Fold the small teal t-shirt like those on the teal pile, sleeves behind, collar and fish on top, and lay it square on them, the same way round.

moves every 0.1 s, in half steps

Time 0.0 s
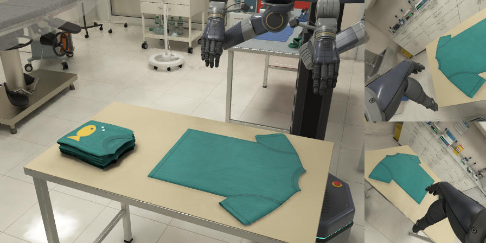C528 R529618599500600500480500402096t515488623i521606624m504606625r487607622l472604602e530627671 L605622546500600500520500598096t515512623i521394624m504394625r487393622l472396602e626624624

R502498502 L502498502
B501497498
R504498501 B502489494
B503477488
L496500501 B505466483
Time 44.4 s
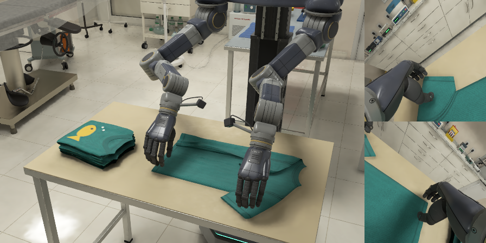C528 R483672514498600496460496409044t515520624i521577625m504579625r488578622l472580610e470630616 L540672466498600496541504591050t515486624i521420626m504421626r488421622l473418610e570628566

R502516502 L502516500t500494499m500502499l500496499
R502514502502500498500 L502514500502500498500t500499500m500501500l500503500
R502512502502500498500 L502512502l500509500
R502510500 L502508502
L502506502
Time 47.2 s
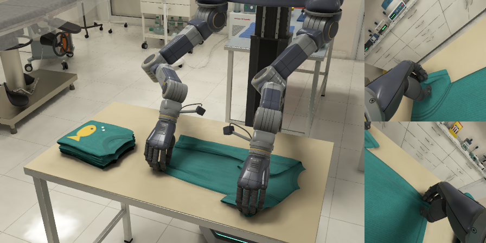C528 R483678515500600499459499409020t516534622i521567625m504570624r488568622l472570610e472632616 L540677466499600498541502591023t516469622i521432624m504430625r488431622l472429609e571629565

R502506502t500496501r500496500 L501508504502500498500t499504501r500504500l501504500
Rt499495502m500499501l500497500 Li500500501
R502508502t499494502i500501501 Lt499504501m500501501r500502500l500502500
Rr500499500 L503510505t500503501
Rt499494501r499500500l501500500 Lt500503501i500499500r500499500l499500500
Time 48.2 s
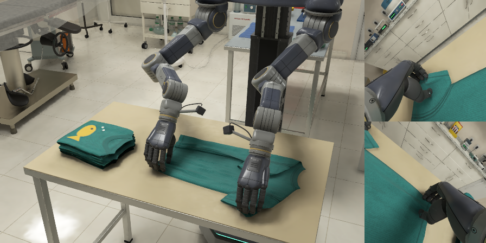C528 R483677515500600499460499409032t515525623i521572625m504572625r487573622l472575609e472632616 L541677466500600498540502591033t515476624i521429625m504428625r488427622l472425609e572629565

Rt500490502m500503501l500501500 Lt500507501i500496501
Rt500491501i500501500 Lt500506501
Rt500497501i500497500m500499500r500498500l500499500 L501510504t500501500i500499500m500502500r500501500l500501500
R503508505m500498500l500498500 Lt500497499i500502499m500501500r500506500l500506500
Rt500503500i500497500r500494500l500494500 L503510505t501492499i500505499m500501500
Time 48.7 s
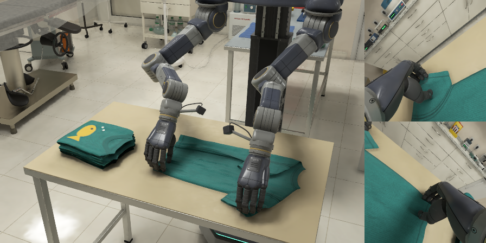C528 R483677515500600499460499409034t515523624i521572626m504572625r487572622l472574609e472632615 L541677466500600499540501591035t515478624i521429625m504428625r488430622l472428609e571629565

Rt501508498i500495498m500497499r500494500l500494500 Lt501487498i500507499m500502500
Rt501514497i500492498m500496499l500495500 Lt502482496i500509498m500504499
R502506502 Lt501482495i500510498m500505499r500501500l500501500
Rt501514496i500493498m500496499r500499500l500498500 L503506505t501486496i500509498m500505499r500502500l500503500
R501504504t501511497i500493499m500496500r500498500l500497500 L503506507t500494499i500505500r500503500
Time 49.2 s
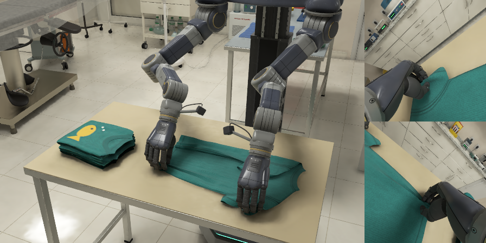C528 R483678515500600499460499409012t516539621i521563623m504567624r487566622l472568609e472632616 L541678466500600499540501591005t517457619i521441623m504434623r488434622l472432609e571629565

R503504507t501510497i500493499m500496500r500497500 Lt500499500m500503500r500504500l500504500
Rt500505499m500497500r500497500l500497500 L503506507t500502501r500504500l501504500
R501506504t500501501i500497500r500496500l500497500 Lt499504502i500500501m500501501
R502506502t500497502i500499500m500499501l500497500 Lt499506502i500499501r500502500l500502500
Rt499495502i500500501r500497500l500497500 L501508504t499506502i500498501m500499501r500502500l500502500
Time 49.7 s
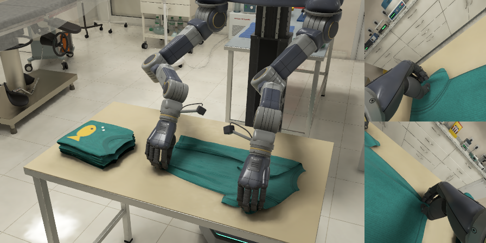C528 R483678516499600498460498409006t516541621i521560624m504564624r488561622l472563609e472633616 L541678467500600498540502591008t516461622i521441624m504436624r488439622l472437609e571629566

R502508502t499495502r500497500 Lt499505502m500500501r500502500l500502500
Rt499495502i500501501r500499500 Lt500504502l500501500
R501508504t499493502i500503501m500501501r500502500l500502500 Lt500505502i500496502r500498500l500498500
R503508505t499492502m500500501r500504500l500504500 L503510505t500507502i500495502m500501501r500496500l500496500
R503508505t499492502i500504501r500504500 Lt499508502i500495502l500496500
Rt500492502 L503510507t499508502i500495502
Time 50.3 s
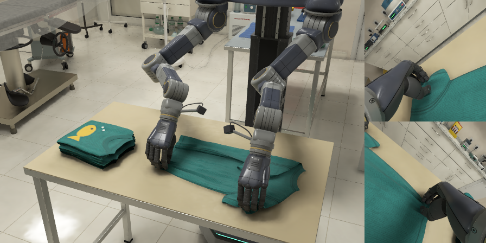C528 R483678516499600498460498409012t515536623i521561625m504563625r487563622l472565609e472633616 L541677467499600498540502591013t515466624i521439625m504437625r488437622l472435609e571630566

Rt500492502i500503501 Li500495501
Rt500492502 Lt500506501i501495501
Rt500492502 Lm499500500
R501510504t500491502i500502500 Lt500506501
Rm499501500
Rt500491502
hold
Rt500491502m500500501 Li500497500
Ri500499500 Lm501500500
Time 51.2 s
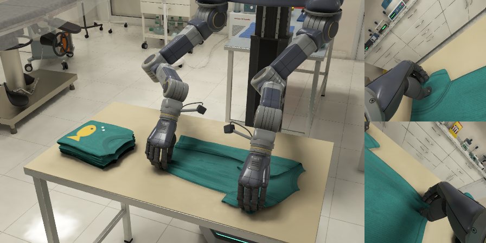C528 R483677516500600499460499409019t515531624i521565625m503564626r487564622l472565609e472632616 L541677467500600499540502592019t515470624i521436625m503437625r488436622l472434609e571630566

Rt500491502m501500500
Lt500504501
hold
R501510504t500501500i500498500m500498500r500494500l501494500 L501510504500500500500t500497500i500501500m500501500r500505500l500505500
R501508504498500502500t501509497i500495498m500497499 L501508504498500502500t501488497i499506499m500503499
R501506504t501517494i500491497m500495498 Lt502480493i499510497m500506498
Rt502522492i500489497m500494498l500498500 L502506502t502478492i499511497m500507498r500502500l500503500
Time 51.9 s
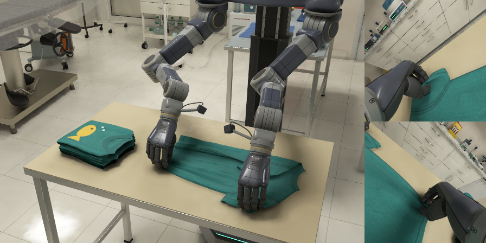C528 R483678516499600498460498409008t516538622i521559624m504561624r487558622l473560609e472633617 L541677467499600497540503592005t516460622i521440624m504440624r488441622l472439609e571630567

R500502500r500499500 Lr500502500
Lt501490496i500506498
Ri499493497m500496499r500498500l500499500 L503502503t501489496i500508498m500503499r500502500l500502500
Rt501513495i499492497m500495499r500498500l500498500
Lt501489495m500503499r500502500
R502502502t502514495r500499500 Lt501488495i500510497m500503499r500502500l501502500
R502504502i500491497m500495498r500499500l500499500 Lm500503499
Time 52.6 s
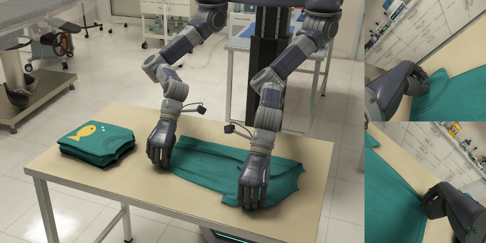C528 R483678516499600497460497409001t516542622i521558624m504558625r487555622l472557609e472633617 L541677467499600497540503591000t516456621i521441625m504444624r488445622l472443609e571631567

Rl500499500
Rt502514494i500490497r500499500 L502504502t501487494m500503499r500501500l500501500
Rm501494498r500499500l500499500
Lm500503499
Rt501515494r500499500l500499500
R504502501i499490496
Rm500494498r500499500
R502504500i499489496l500499500
Rt501516493 L502502502
hold
R502502502 Li499511496
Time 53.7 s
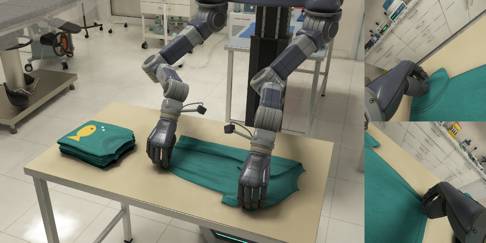C528 R483677516499600497460497409000t516542622i521557625m504558625r487553622l472555609e472633617 L541677467499600497540503591000t516455621i521441625m504445624r488446622l473444609e571631567

hold
hold
R502498500r500499500 L502494502
R502494500498500502500 L503486505498500502500
R500488498 L503476505
R500484500496500501500 L502472509496500501500
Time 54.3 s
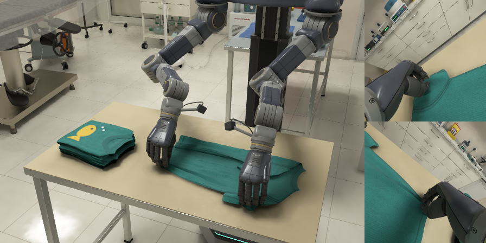C528 R483676516498600496460496409000t516542622i521557625m504557625r487552622l472555609e472633618 L541674468498600496540504591000t516455621i521441625m504445624r488446622l473444609e570631569

R500482500493500503500 L504466509495500503500
R502484500493500503500 L508468512495500503500
R504484501493500505500 L509464516493500505500
R502484502490500506500 L511462523489500504500
R503486507488500506500 L514464530489500504500
